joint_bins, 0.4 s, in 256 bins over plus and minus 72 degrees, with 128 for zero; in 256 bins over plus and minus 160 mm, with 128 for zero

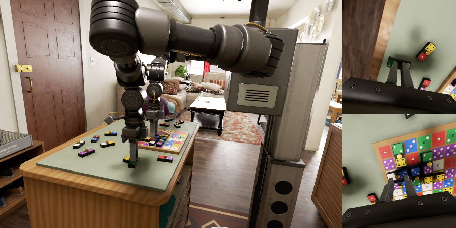R joints 95 -2 -115 99 -64 2 12, 443 -3 77, 0 0 -100, -4 -100 0, 26. L joints 100 36 -123 121 -63 -7 -4, 433 261 83, 1 0 -100, 9 -100 0, 9. Torso joints 790. Base. Camera 179 870 413, 20 -95 -25, -97 -22 5

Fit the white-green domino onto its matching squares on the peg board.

132 144 120 128 134 131 104 61 131 109 130 135 130 129 91 0 129 128 128 128
